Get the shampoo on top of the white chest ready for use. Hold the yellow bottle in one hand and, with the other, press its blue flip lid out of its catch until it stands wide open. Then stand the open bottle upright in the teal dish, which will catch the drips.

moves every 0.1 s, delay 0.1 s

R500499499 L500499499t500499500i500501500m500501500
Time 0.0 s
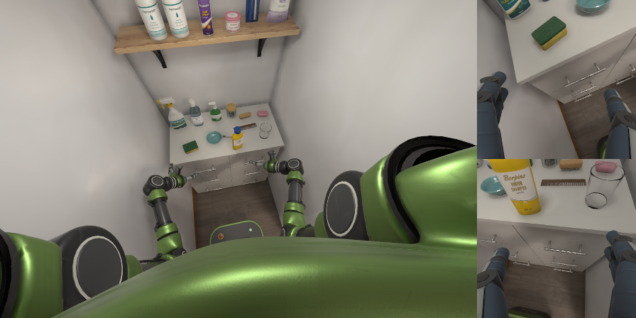C563 R537714361469562572591498541126t500425646i512574647m488574647e551656247 L421715339494569572592531478126t500575645i512426647m488426647e448656228

R500495499501498498500 L502497500503504504500t500491500i500509500m500509500
R499490499503496495500 L506492502508510510500t500488500i500512500m500512500
R498482500505492492500 L510487505514518517500t500489500i500511500m500511500
R497475500507489488500 L514482509520525524500t500489500i500511500m500511500
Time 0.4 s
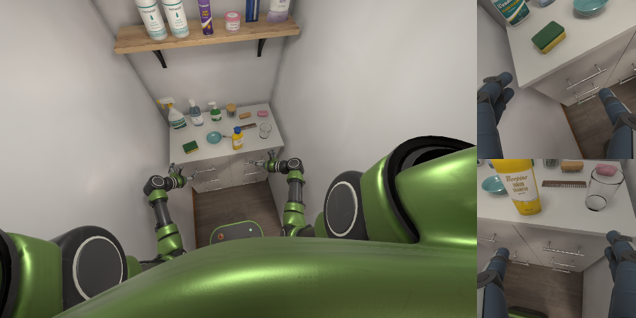C563 R536711361469561573589491545126t500425646i512574647m488574647e551656247 L423712340495561579585545471107t500563646i512438647m488438647e449656226

R496471501509487486500 L517480511523530529500t500489500i500511500m500511500
R496470500510485484500 L520480513524532531500t500489500i500511500m500511500
R495471500510485484500 L521481515524533532500t500498500i500502500m500502500
R495473501510485484500 L522482516523534532500t500489500i500508500m500508500
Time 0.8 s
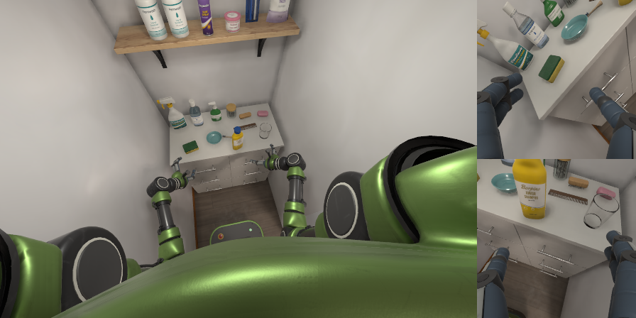C563 R535701362468559574577471557126t500425646i512574647m488574647e551656246 L429705346509538592550578463088t500553646i512448647m488448647e450655223

R494475501510485484500 L523484517522535533500t500498500i500501500m500501500
R494477501510485483500 L524485518522535533500t500489500i500509500m500509500
R494478501510485483500 L525487519521535533500t500500499i500501500m500501500
R493480501510485483500 L526488520521535533500t500502500i500499500m500499500
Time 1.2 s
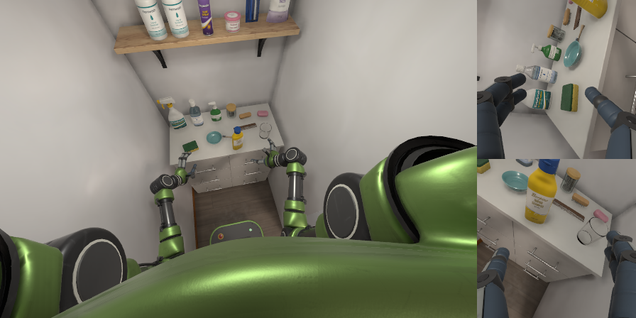C563 R533694363466557575559451564126t500425646i512574647m488574647e551656246 L438700352534524591504596473075t500546646i512454647m488454647e448656226

R493481501510484484500 L528489522520535534500i500497500m500497500
R493483501510484484500 L529490523520535535500t500503500
R493485502510485484500 L531491524519534535500
R492488502510485484500 L532492525519534535500
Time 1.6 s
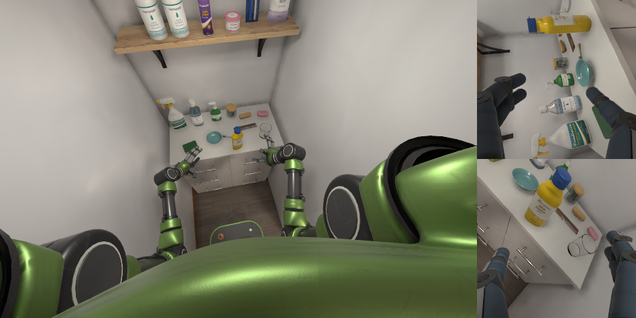C563 R531689363463555575540437566126t500425646i512574647m488574647e552656247 L446698359556523579466594498082t500550646i512451647m488451647e445656233

R492490502510485484500 L533493526518534535500
R492491502510485483500 L534494527518533536500
R491493502510485483500 L536495528518533537500
R491495502510485483500 L538496529518532537500
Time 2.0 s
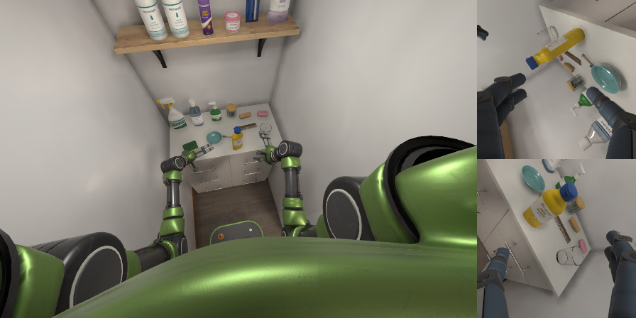C563 R527686364460554575512423562126t500425646i512574647m488574647e553656248 L459696368573537558436566539082t500550646i512451647m488451647e443656243

R490497502510485484500 L539497530518532537500
R490499502509485484500 L541499530518531538500
R490500501509485484500 L540500529517529536500
R491501501508487485500 L538500528516526534500
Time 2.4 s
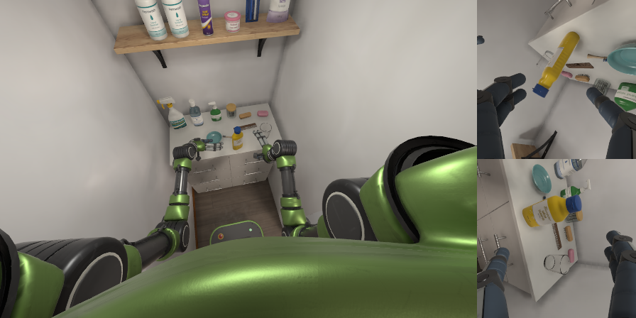C563 R525686365458553573491417555126t500425646i512574647m488574647e554656249 L471696377571555543434532568082t500550646i512451647m488451647e444654254

R492502501508489488500 L533500524514522529500
R493503501506491490500 L528501520512518524500
R496502500504493493500 L520501513508512517500
R497501499 L511500507505507510500
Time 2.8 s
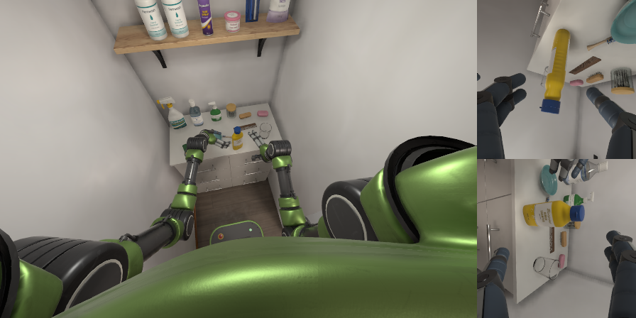C563 R522687366456553572474415547126t500425646i512574647m488574647e554656248 L480697384562570537446503584082t500550646i512451647m488451647e447652263

hold
hold
hold
R500499499
hold
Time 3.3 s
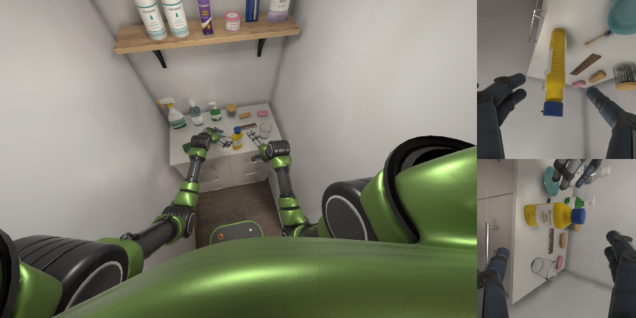C563 R522687366456553572472415546126t500425646i512574647m488574647e554656249 L481697385560571537448500586082t500550646i512451647m488451647e448651264

hold
L500499498
R500498498
hold
L500499498
hold
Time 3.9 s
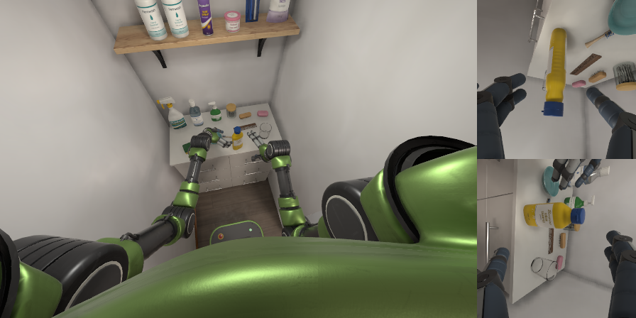C563 R522687365456553572472415546126t500425646i512574647m488574647e554656249 L481697385560571537448500586082t500550646i512451647m488451647e448652263

R500500499
hold
L503504501500500499500t500495500i500504500m500504500
L509510504501501498500
L516518509502501496500i500504500m500504500
L521524512503501496500t500495500i500504500m500504500
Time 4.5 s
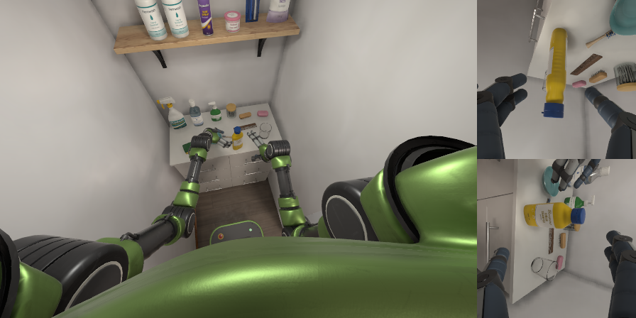C563 R522687366456553572472415546126t500425646i512574647m488574647e554656249 L484700386562570537449500586074t500546646i512454647m488454647e448651265

L524525514503501496500t500495500i500504500m500504500
L526521515502501497500t500495500i500505500m500505500
R500499499 L526516514t500495500i500505500m500505500
L524511512t500495500i500505500m500505500
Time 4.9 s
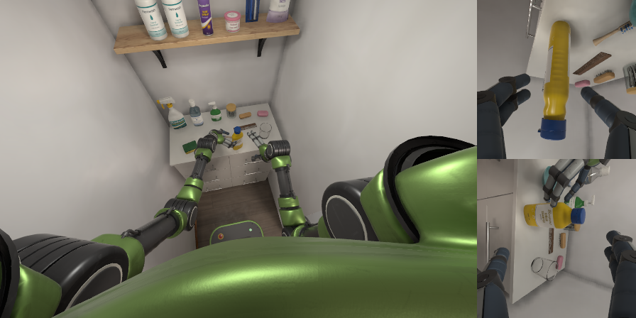C563 R522687365456553572472415546126t500425646i512574647m488574647e554656248 L491707390564567537450500586066t500541646i512458647m488458647e451648272

L520507509t500495500i500505500m500505500
L515504507t500495500i500505500m500505500
L509502504t500495500i500505500m500505500
Lt500495500i500505500m500505500
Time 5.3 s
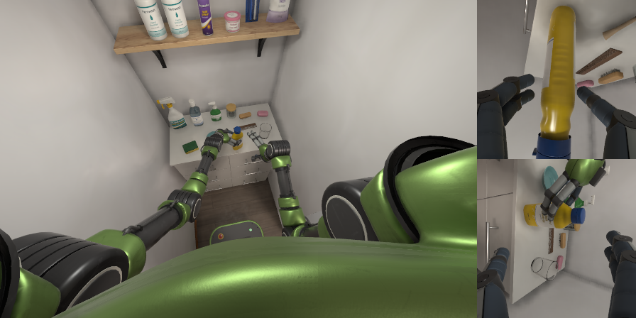C563 R522687365456553572472415546126t500425646i512574647m488574647e554656248 L497710394565566537450500587053t500535646i512465647m488465647e453645277

Lt500495500i500505500m500505500
Lt500495500i500506500m500506500
Lt500499500i500506500m500506500
Li500506500m500506500
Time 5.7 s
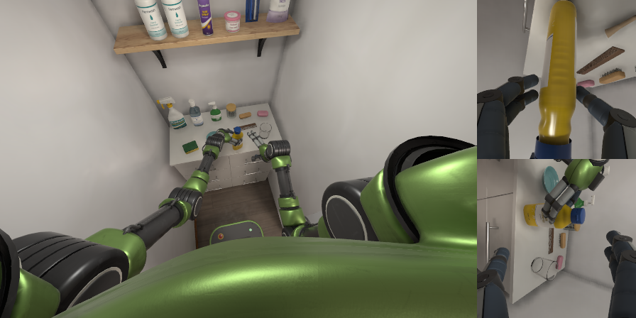C563 R522687365456553572472415546126t500425646i512574647m488574647e554656248 L498710394565566538450500586043t500530646i512470647m488470647e454645278

Li500506500m500506500
Li500506500m500506500
Lt500493499i500504499m500504499
Lt500483496i500509497m500509497
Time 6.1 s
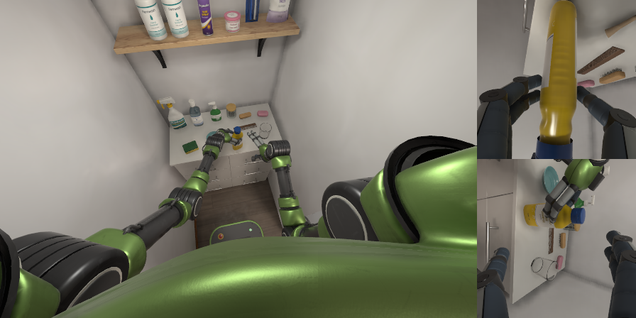C563 R522687365456553572472415546126t500425646i512574647m488574647e554656249 L498710394565566537450500587040t500532646i512475647m488475647e454645278

R499500500501500501500 L500498499t500475492i500515495m500515495
R495503505505500502500 L500490499t500476491i500517494m500517494
R491507510509501505500 L500480499t500476492i500519494m500519494
R485511517514501508500 L500466499
